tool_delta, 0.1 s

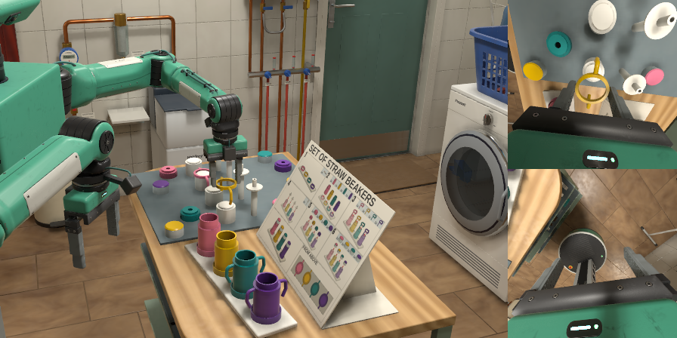R -278 604 989, 0 100 0, -30 0 -95, 110. L -65 739 1555, 1 100 0, 94 -1 33, 59. Base. Camera 873, 1 41 91, 100 -2 0

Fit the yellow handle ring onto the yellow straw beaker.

R501500500 L468491463500500516490 B500500500
